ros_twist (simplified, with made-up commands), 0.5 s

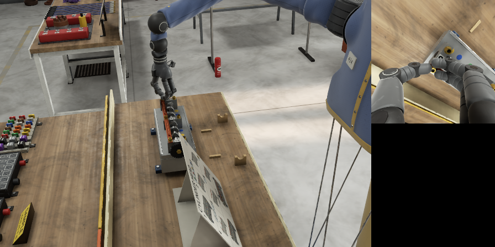R 733 -625 176, 0 0 -100, -53 85 0, 1, tips 0 -14 159, 15 6 157, -15 14 161. Base. Camera 873 1090 1081, -12 -84 -52, -98 17 -5

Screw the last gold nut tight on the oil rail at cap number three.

twist: {linear: {x: 0.001, y: 0.015, z: -0.001}, angular: {x: 0.00, y: 0.00, z: -1.78}}
gripper: {position: 0.000}
thumb: {thumb_x: 0.000, thumb_y: 0.000, thumb_z: 0.000}
index: {index_x: 0.000, index_y: 0.000, index_z: 0.000}
middle: {middle_x: 0.000, middle_y: 0.000, middle_z: 0.000}
cmd_vel: {linear: {x: 0.000, y: 0.000}, angular: {z: 0.000}}
